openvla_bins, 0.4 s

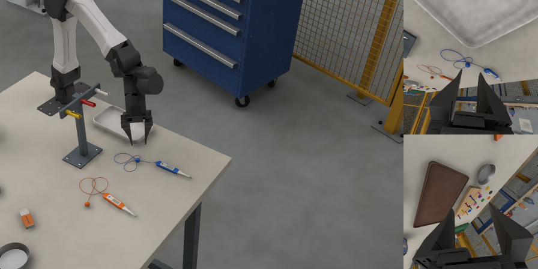R -589 192 1165, 50 84 23, 87 -50 -5, 75. L -184 20 1510, 6 98 17, 99 -8 12, 36. Camera 1062, 5 -76 -65

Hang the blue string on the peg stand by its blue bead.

128 128 128 128 128 128 255 129 143 121 125 144 144 123
